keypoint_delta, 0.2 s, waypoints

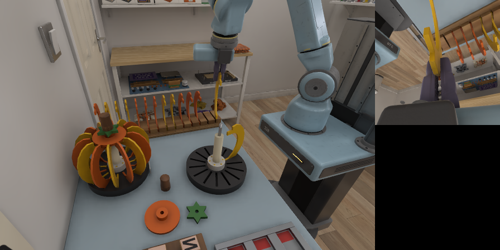R 93 208 560, -1 99 15, -100 -1 0, 4. Camera 1311, 0 56 83, 100 -1 0

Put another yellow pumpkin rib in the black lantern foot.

R503482466499500496508501498
